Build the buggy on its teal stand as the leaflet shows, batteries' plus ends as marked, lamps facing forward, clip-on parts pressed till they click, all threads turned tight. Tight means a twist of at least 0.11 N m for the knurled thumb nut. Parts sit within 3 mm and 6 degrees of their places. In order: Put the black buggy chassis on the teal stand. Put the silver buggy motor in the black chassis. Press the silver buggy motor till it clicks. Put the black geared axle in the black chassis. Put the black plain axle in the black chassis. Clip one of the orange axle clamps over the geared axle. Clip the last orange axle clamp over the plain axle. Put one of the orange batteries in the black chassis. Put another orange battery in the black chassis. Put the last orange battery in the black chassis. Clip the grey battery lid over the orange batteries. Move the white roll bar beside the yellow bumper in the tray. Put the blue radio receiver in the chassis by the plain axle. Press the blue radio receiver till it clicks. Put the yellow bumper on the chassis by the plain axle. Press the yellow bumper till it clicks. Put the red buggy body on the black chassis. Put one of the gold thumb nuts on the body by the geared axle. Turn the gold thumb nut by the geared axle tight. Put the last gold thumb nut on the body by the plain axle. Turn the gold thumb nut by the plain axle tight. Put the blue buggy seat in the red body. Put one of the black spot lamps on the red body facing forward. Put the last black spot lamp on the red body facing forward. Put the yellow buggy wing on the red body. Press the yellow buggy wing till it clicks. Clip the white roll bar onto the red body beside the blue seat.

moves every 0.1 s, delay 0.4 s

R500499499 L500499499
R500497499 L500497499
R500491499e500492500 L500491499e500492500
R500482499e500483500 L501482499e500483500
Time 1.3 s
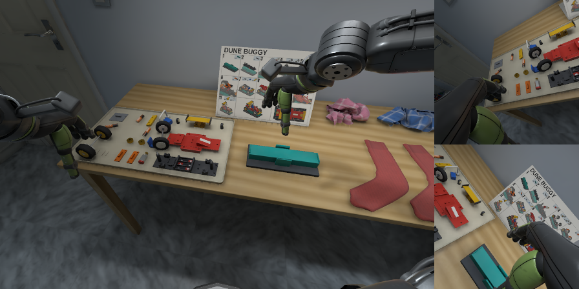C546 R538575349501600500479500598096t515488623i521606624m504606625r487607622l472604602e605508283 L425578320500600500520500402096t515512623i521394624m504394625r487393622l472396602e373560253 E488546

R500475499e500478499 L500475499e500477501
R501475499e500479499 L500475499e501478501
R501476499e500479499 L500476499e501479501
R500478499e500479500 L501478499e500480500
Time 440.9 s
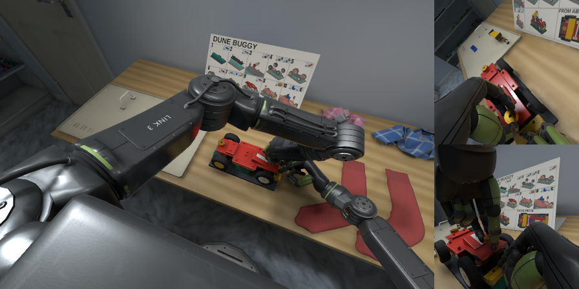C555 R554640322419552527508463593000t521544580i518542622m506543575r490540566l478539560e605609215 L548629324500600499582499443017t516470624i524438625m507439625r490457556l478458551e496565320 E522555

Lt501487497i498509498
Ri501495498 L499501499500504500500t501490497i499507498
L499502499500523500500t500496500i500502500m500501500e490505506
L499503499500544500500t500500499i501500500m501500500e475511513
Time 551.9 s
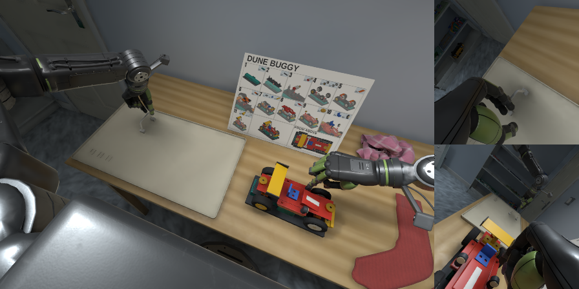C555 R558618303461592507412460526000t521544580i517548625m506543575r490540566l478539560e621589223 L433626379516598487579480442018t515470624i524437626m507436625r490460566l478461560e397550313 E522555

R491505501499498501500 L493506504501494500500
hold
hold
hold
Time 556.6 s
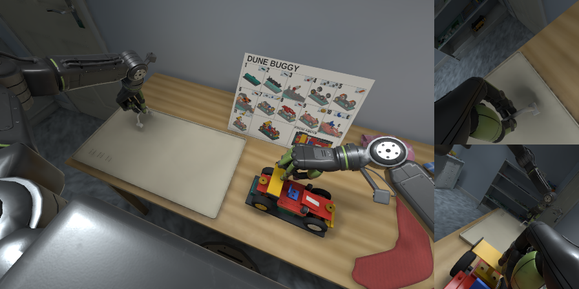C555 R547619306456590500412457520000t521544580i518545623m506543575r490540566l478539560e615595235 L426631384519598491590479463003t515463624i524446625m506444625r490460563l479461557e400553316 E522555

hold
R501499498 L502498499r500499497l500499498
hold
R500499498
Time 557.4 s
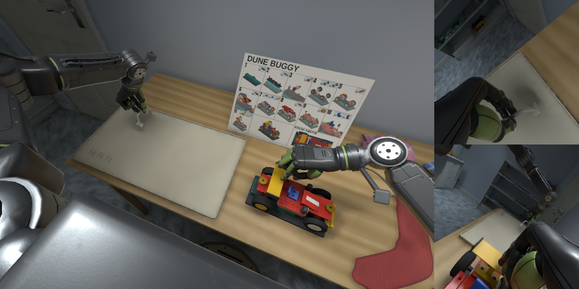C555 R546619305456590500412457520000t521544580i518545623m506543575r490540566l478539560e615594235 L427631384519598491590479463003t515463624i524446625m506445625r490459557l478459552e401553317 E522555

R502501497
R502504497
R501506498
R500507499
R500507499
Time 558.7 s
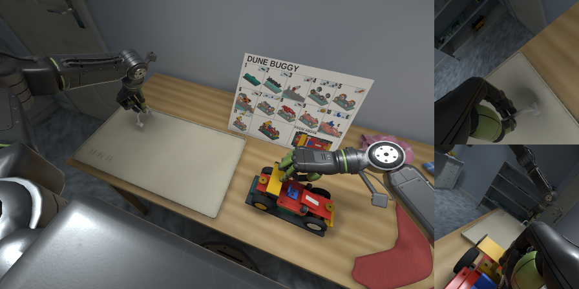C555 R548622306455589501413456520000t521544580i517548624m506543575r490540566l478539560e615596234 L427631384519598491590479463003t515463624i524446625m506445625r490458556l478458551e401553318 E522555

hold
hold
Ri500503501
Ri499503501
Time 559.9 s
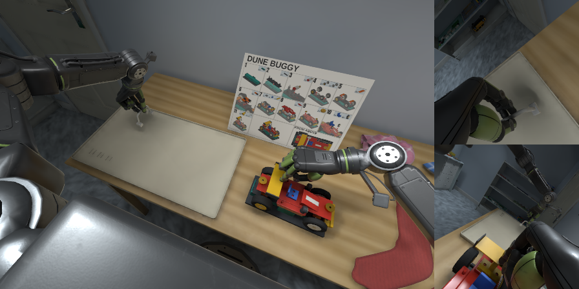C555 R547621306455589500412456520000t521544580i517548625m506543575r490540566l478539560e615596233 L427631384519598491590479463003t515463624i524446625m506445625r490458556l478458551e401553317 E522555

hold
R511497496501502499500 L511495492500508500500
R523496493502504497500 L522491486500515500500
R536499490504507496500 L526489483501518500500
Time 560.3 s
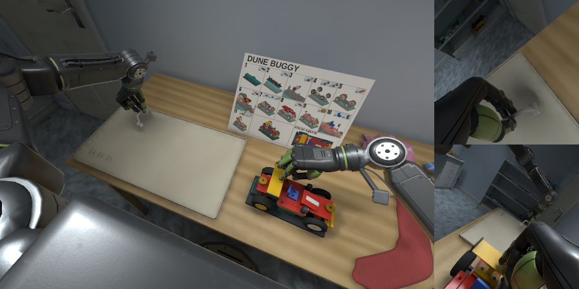C555 R546619306457590500412458521000t521544580i517547624m506543575r490540566l478539560e615595235 L427631384519598491590479463003t515463624i524446625m506445625r490458556l478458551e401553317 E522555

R543503487505509496500 L527490482501519500500t500491497i499506498m500503499r500499500
R547505486504510495500e515483464 L527491482500520500500
R547506487504509494500e513481466 L527492482500519500500
R546507488504509494500e510481468 L526492483500519499500
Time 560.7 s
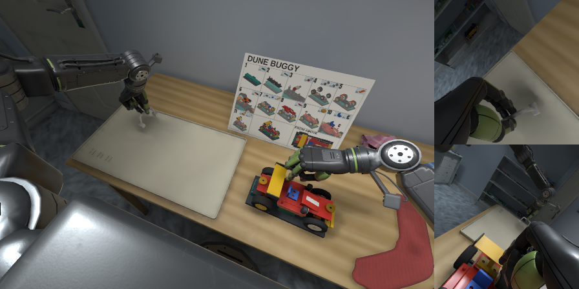C555 R555619304460592505412460524000t521544580i517548624m506543575r490540566l478539560e619592228 L434629379517598488583480447003t515463624i524446625m506445625r490458556l478458551e399552315 E522555

R546508488504510494500 L526492483500519499500
R546508487503510494500 L526492483500519500500
R546508487503509494500 L527492482500519500500
R546509487503509494500 L527492482500519499500
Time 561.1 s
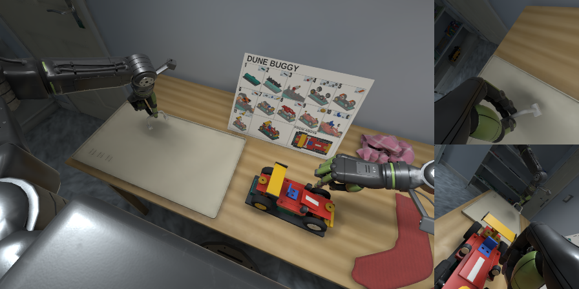C555 R575622299469594516413465534000t521544580i517548624m506543575r490540566l478539560e624585213 L445625372513598484564480426003t514463624i524447625m507444626r490457556l478458551e397551313 E522555

R545509488503510493500e501491488 L527493482500519499500e503495503
R539509489502509494500e503482484 L526493483500519500500
R532509491502507495500 L526492483500519500500
R519505494502504496500 L526492482500519499500
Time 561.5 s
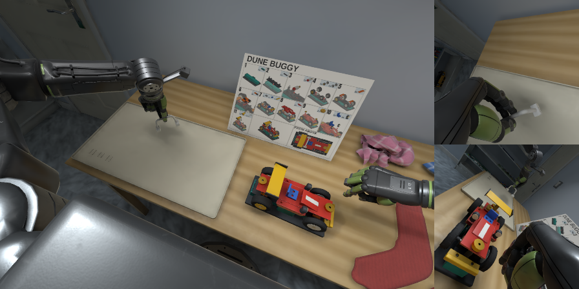C555 R598626294482595525416471547000t521544580i517548624m506543575r490540566l478539560e626577201 L457622364507598481537480409003t514463624i524447625m507444626r490457556l478458551e396551314 E522555

L526492482500519499500t502491497m499504498
R499499499 L526493483500519500500
L526493483500519500500
L526493482500519499500
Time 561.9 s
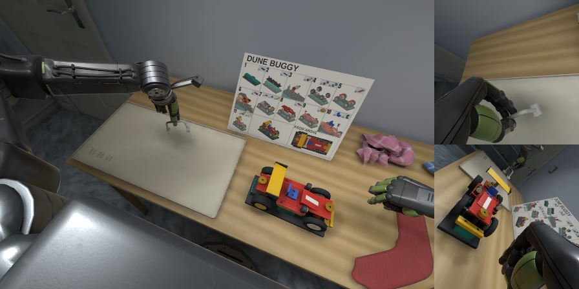C555 R610629291490595529419475553000t521544580i517548624m506543575r490540566l478539560e627571196 L469619356502598480510480403003t514463624i524447625m507444626r490457556l478458551e398549315 E522555

L526493482500519499500e512495508
L526493482500518500500
L526493482500519500500
L526493482500519499500
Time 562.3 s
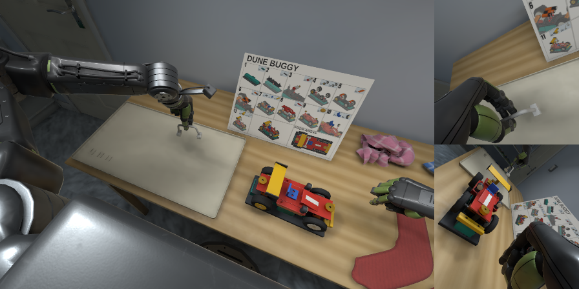C555 R610629291490595529419475553000t521544580i517548624m506543575r490540566l478539560e627571195 L480616349496598481482480404003t514463624i524447625m506444625r490457556l478458551e402548318 E522555

L525493482500519499500
L526493482500519499500
L526493482500519500500e517494510
L525493482500519500500e520493510
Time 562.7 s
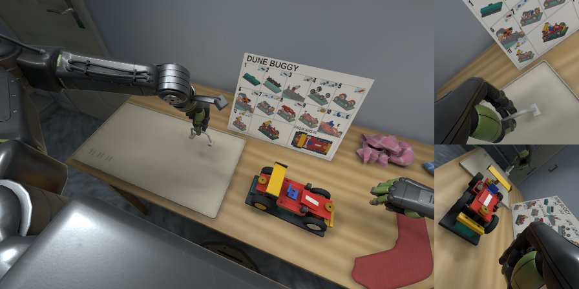C555 R609629291490595529419475553000t521544580i517548624m506543575r490540566l478539560e627571195 L491614341491598483456480412003t514463624i524447625m506444625r490457556l478458551e407547322 E522555

L525493482500519499500e520494509
L526493482500518499500
L525495482500518500500
L525493482500519499500
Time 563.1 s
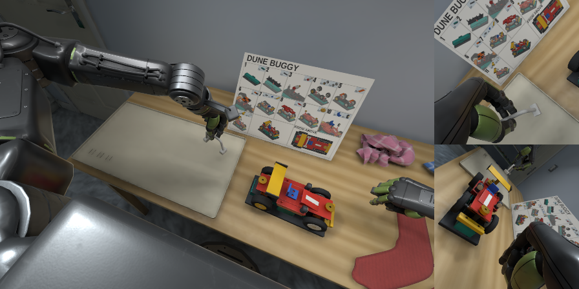C555 R609629291490595529419475553000t521544580i517548624m506543575r490540566l478539560e627571196 L502611334486598486433480429003t514463624i524447625m506444625r490457556l478458551e415545326 E522555

L525493482500519499500
L525493482500519500500
L525494482500519500500
L525494482500519499500
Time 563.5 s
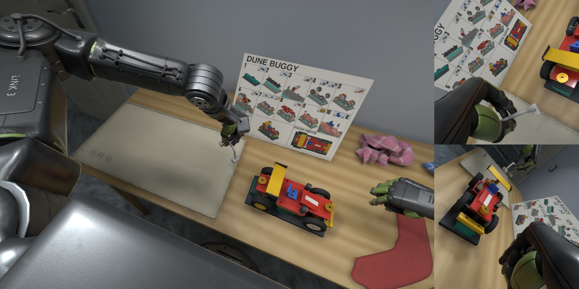C555 R609629291490595529419475553000t521544580i517548624m506543575r490540566l478539560e626571195 L513609326484598490416481450003t514463624i524447625m506444625r490457556l478458551e424543330 E522555

L525494481499519499500e526497505
L525494481500519499500e528496504
L525494482500519499500e529498503
L525495482500519500500e531500502
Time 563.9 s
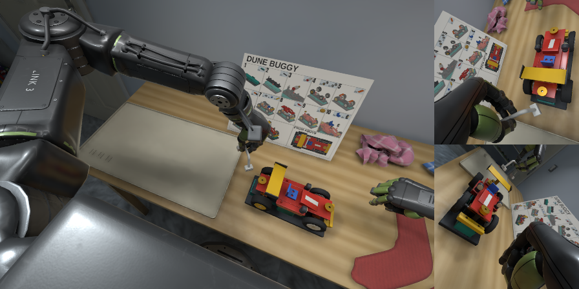C555 R609629291490595529419475553000t521544580i517548624m506543575r490540566l478539560e626571195 L523607320482598495406481472003t514463624i524447625m506444625r490457556l478458551e434542333 E522555

L525495482500518500500e531500501
L525495482500518499500
L525495482500519499500
L524497481500519500500
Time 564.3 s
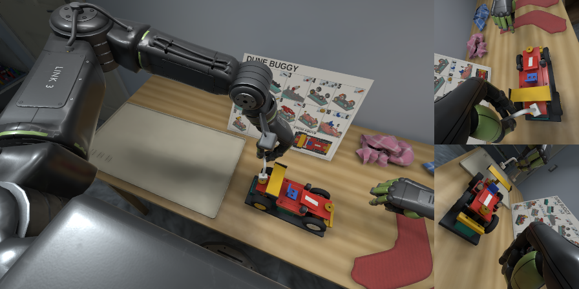C555 R609629291490595529419475553000t521544580i517548624m506543575r490540566l478539560e626571195 L535605312481598500402481500003t514463624i524447625m506444625r490457556l478458551e447541335 E522555

L523500482500518500500
L517505487500514499500
L510509491500509499500
L504507496500505499500
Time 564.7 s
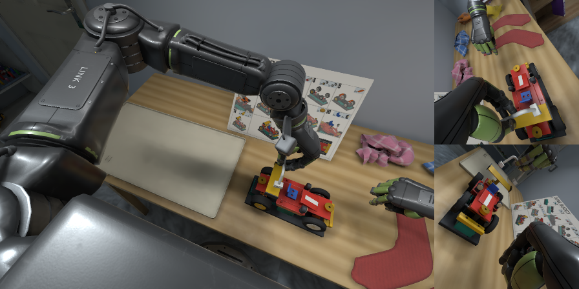C555 R609629291490595529419475553000t521544580i517548624m506543575r490540566l478539560e626571195 L547603304481598506407481531003t514463624i524447625m506444625r490457556l478458551e460542334 E522555

hold
hold
hold
hold
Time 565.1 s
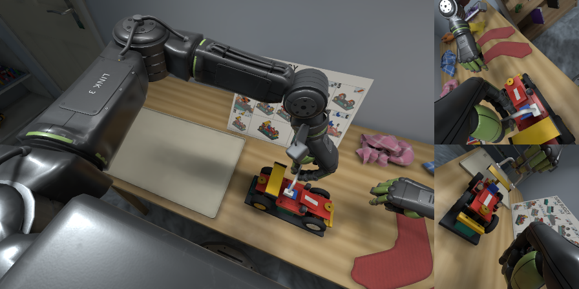C555 R609629291490595529419475553000t521544580i517548624m506543575r490540566l478539560e626571196 L551606301483598508411481542003t514463624i524447625m506444625r490457556l478458551e467546333 E522555

hold
L498499500
R497499500 L496499500
hold
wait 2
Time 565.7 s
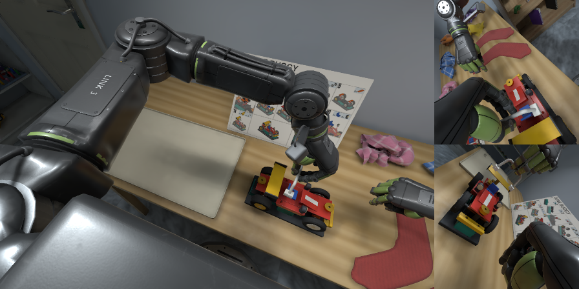C555 R609629291490595529419475553000t521544580i517548624m506543575r490540566l478539560e626571196 L552606301483598508411482542003t514463624i524447625m506444625r490457556l478458551e467546333 E522555

L499506499501498501500
L499513498503496501500
L498516498504495501500e505500499
L498516498503495500500t503491498i498506498e505500499
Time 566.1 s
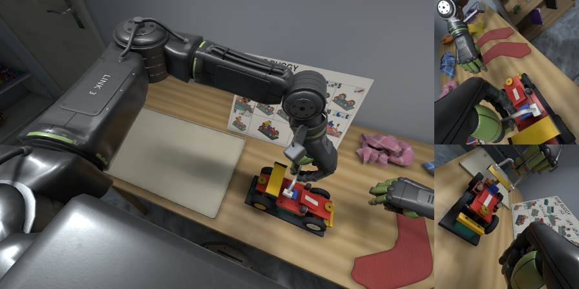C555 R609629291490595529419475553000t521544580i517548624m506543575r490540566l478539560e626571196 L551606301483598508411482542003t514463624i524447625m506444625r490457556l478458551e467546333 E522555

L499516498503495500500
L499516498503496501500
L499513499
L498509500501499500500
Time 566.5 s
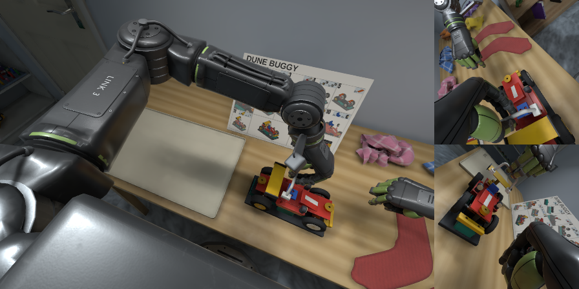C555 R609629291490595529419475553000t521544580i517548624m506543575r490540566l478539560e626571196 L551613301481598511409479535003t515463624i524447625m506444625r490457556l478458551e468546333 E522555

L498504499
hold
hold
L499499500500500502500
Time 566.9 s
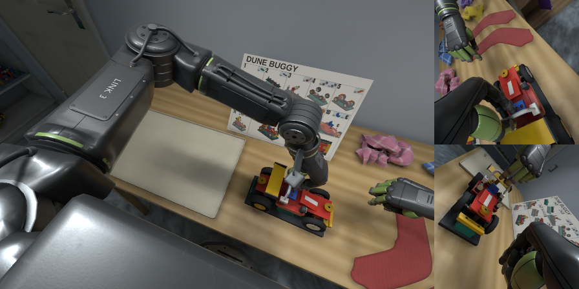C555 R609630291490595529419475553000t521544580i517548624m506543575r490540566l478539560e626571196 L551619301480597513408477531003t515464625i524447625m506444625r490457556l478458551e470549333 E522555

L499500500499500504500
L500501500
L499502500t501491497m500503499
L498503500
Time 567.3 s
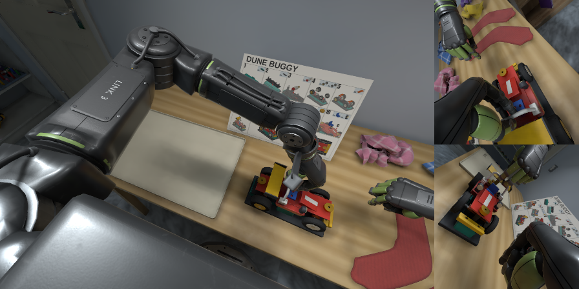C555 R609629291490595529419475553000t521544580i517548624m506543575r490540566l478539560e626571196 L551620300479597513408476531003t515464625i524447625m506444625r490457556l478458551e471549332 E522555

L498503499
L499502499
hold
hold
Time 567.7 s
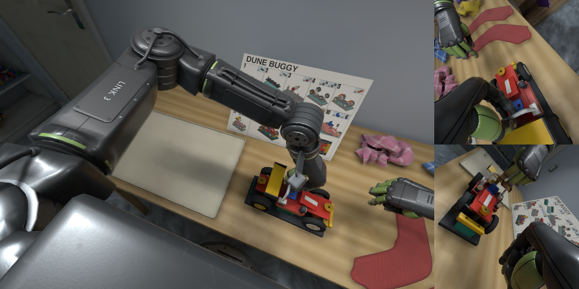C555 R609629291490595529419475553000t521544580i517548624m506543575r490540566l478539560e626571196 L551621301476596512409474531003t515463624i524447625m506444625r490457556l478458551e472550332 E522555

hold
Lt501495499i499503499m500502500
Lt500499500i500500501m500500501
Lt500502500i500498500m500498500
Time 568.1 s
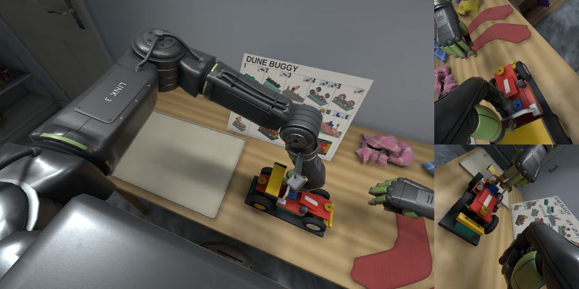C555 R609629291490595529419475553000t521544580i517548624m506543575r490540566l478539560e626571196 L551622300476596512409474531003t515464624i524447625m506444625r490457556l478458551e472550332 E522555

L498499500t500504500i500496500m500495500
Lt500505499i500491499m500494499r500501502l500501501
Li500492499m500496499r500500504l501503503
Lt501501500i500495500r500502506l500501504
Lt501499500i500499500r500501503l500501503
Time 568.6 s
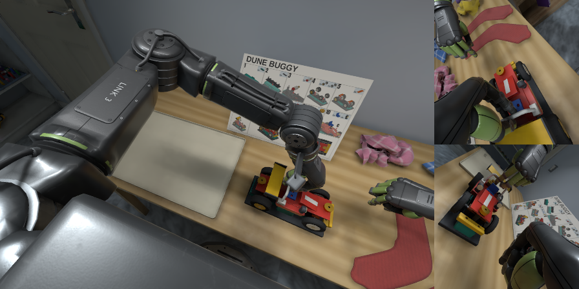C555 R609629291490595529419475553000t521544580i517548624m506543575r490540566l478539560e626571196 L551622300476596512409474531006t514465625i524446626m506443626r490457556l478458551e472550332 E522555

Lr500503504l500499504
Lt500499500r500502503l501501505
L499498499r500501503
Lr500500502
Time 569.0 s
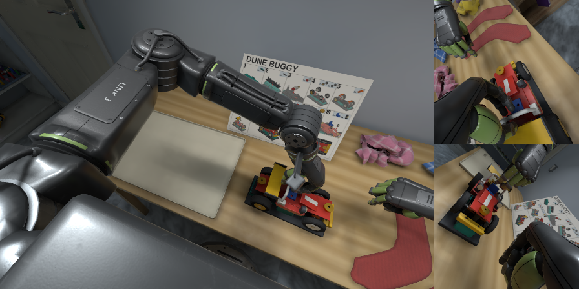C555 R609629291490595529419475553000t521544580i517548624m506543575r490540566l478539560e626571196 L551622301476596512409474531016t515469624i524438625m506439625r490459561l478460554e472550332 E522555

L499496499
L499492499r500499501
L498490500499501498500t500496500i500505500m500504500
L498493501497502495500
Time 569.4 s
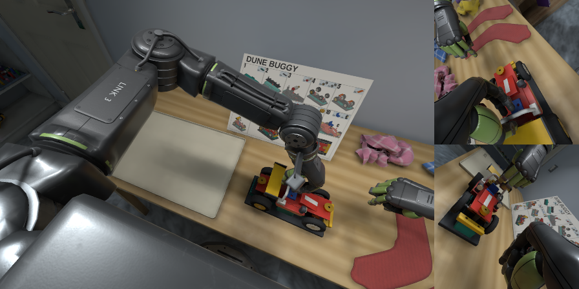C555 R609629291490595529419475553000t521544580i517548624m506543575r490540566l478539560e626571196 L551622300476596512409474531014t515468624i524438625m506439625r490460565l479461559e472550332 E522555

L497496501496503493500t500496500i500505500m500504500
L497497500496503492500t500496500i500505500m500504500
L497497500496504492500t500496500i500505500m500504500
L497497500496504492500t500496500i500505500m500504500
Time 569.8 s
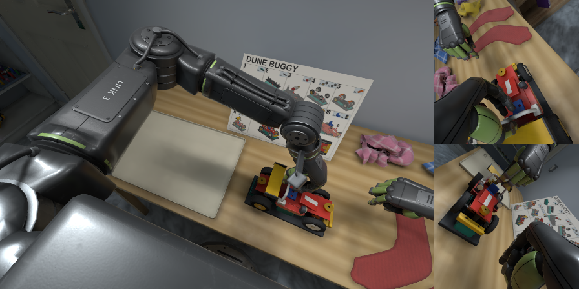C555 R609629291490595529419475553000t521544580i517548624m506543575r490540566l478539560e626571196 L551619301480597510408477533009t515465624i524442625m506441625r490460566l479461559e469550333 E522555

L497497501495503492500t500496500i500504500m500505500
L497498501495503492500i500502500m500502500
L498498500497503494500t501490497i498506498m500504498r500500499l500500499
Lt503476489i496513494m499511494r500500497l500500498
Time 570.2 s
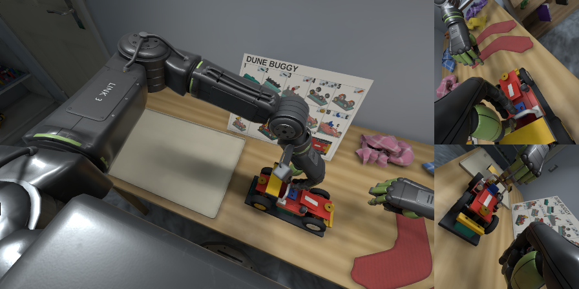C555 R609629291490595529419475553000t521544580i517548624m506543575r490540566l478539560e626571196 L551618301490599506408489538001t515461624i524446626m506445625r490460566l479461559e462553334 E522555

Lt505464480i494519491m498517490l501500497
L499499500t504471485i496515493m498513493r500500497l501499497
Lt502481491i497510496m498508496r500500497
Lt501490495i499506497m499503498l501499498
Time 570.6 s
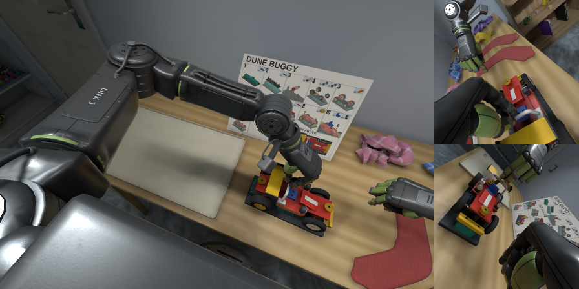C555 R609629291490595529419475553000t521544580i517548624m506543575r490540566l478539560e626571195 L551617301500600500409500542000t515457624i524450625m507449624r490460565l478461559e458557334 E522555

L498500500t500499499i502503499m499499501r500500497l500500498
L498503500499500500500t500502500i500501500m500498501l500500498
L498506500r500499498l500500498
L498508500t500500499l500499499e501502500
